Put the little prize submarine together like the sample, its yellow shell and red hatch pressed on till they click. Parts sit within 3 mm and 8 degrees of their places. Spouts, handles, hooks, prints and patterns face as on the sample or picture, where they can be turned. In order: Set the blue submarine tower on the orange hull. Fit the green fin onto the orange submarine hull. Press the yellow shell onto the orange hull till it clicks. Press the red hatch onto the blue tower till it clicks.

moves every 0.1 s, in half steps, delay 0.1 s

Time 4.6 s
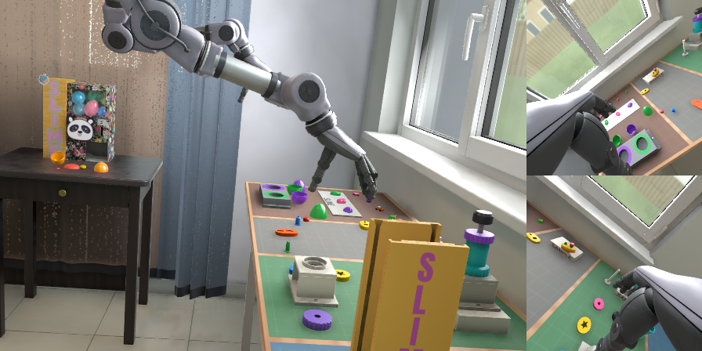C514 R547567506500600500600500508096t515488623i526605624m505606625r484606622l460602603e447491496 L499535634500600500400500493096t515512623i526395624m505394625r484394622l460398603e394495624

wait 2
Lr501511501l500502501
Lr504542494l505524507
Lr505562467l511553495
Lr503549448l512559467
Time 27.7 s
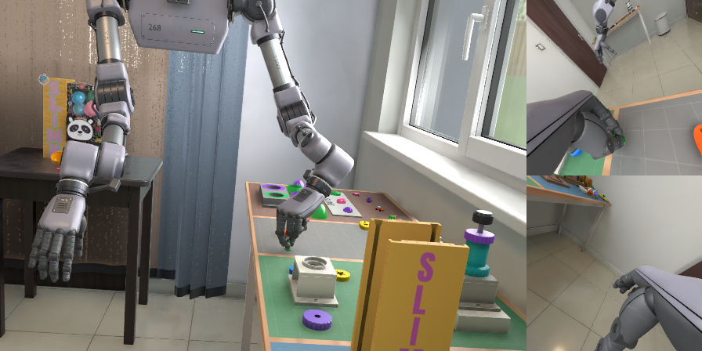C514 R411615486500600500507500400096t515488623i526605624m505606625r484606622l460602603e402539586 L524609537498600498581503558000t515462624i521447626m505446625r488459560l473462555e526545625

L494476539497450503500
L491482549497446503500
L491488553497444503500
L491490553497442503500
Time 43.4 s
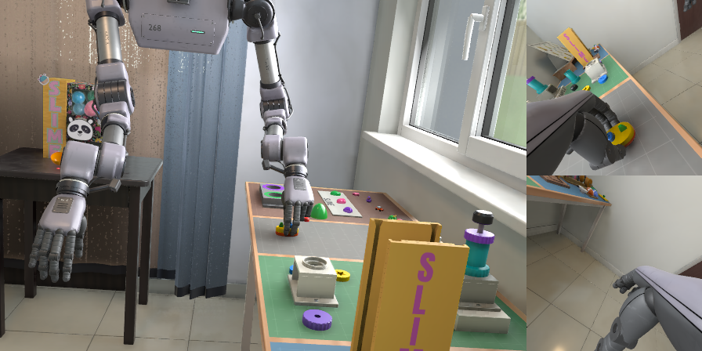C514 R411615486500600500507500400096t515488623i526605624m505606625r484606622l460602603e402539586 L526612568497600498486501599028t514474624i522431625m505431625r488457556l472460551e511543670

L499494496t503480494i499511497
Lm500510497
Lt502481495i499510498
Lm500509497
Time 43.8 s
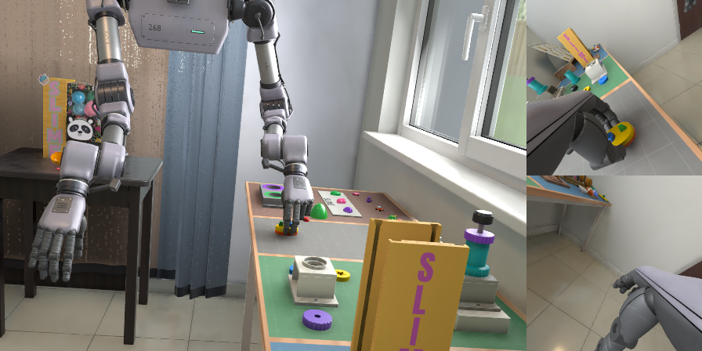C514 R411615486500600500507500400096t515488623i526605624m505606625r484606622l460602603e402539586 L525611567497600498486501599028t514475624i522431625m505431626r488457556l472460551e511543670

hold
hold
L500502500t502482496
L500504500t501486497i499507499m500507498
L500504500t501495499i500502499m500502499
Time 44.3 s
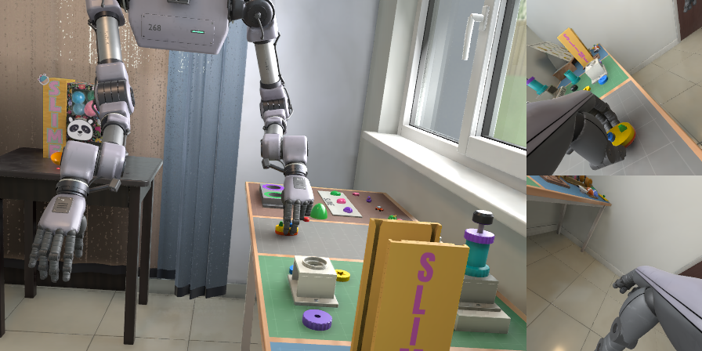C514 R411615486500600500507500400096t515488623i526605624m505606625r484606622l460602603e402539586 L525611567497600499486501599029t513475624i522431626m505431626r488457556l472460551e511543670

L500502500t500500499i500499500m500499500
hold
Lt500501500i500499500m500499500
Li500499500m500499500
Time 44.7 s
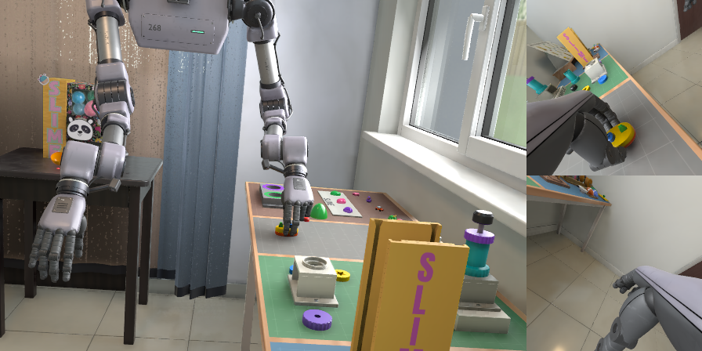C514 R411615486500600500507500400096t515488623i526605624m505606625r484606622l460602603e402539586 L525612567497600499486501599032t513477624i523430626m505430626r488457556l472460551e511543669

Lt500503500i500497500m500497500
Lt501505500i501494500m500494500r500501503l500501502
Li500496500m500496500r500502506l501502505
L500498500t501502500r500503507l501503506
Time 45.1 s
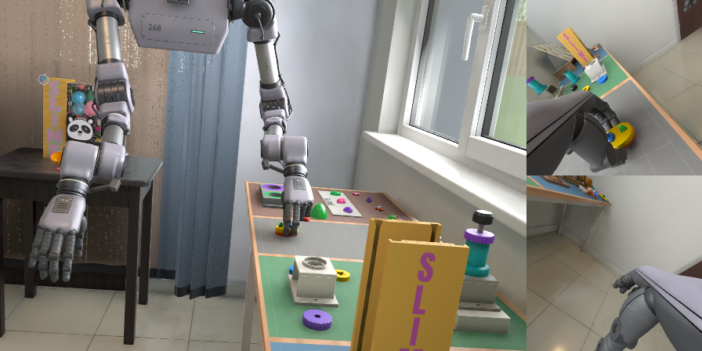C514 R411615486500600500507500400096t515488623i526605624m505606625r484606622l460602603e402539586 L525612567497600499486501599039t513480624i523426626m505426626r488458556l472460551e511543669

L500492500r500501506l500502505
L500480500t501500500r500500504l500500504
L500468500
L500464500
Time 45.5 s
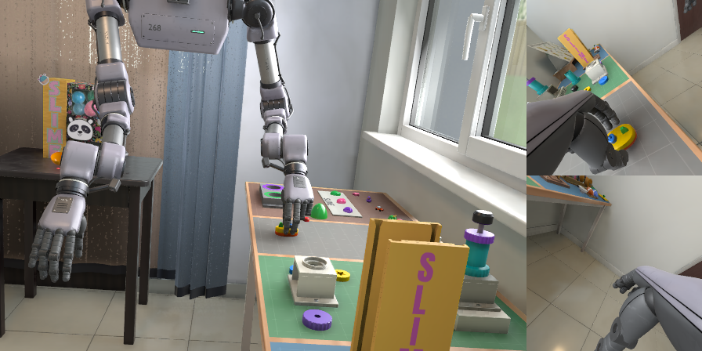C514 R411615486500600500507500400096t515488623i526605624m505606625r484606622l460602603e402539586 L525609567497600499486501599043t515482624i523424626m505424626r489460564l473463558e512543670

L500470500r500500501
L500482500
hold
hold
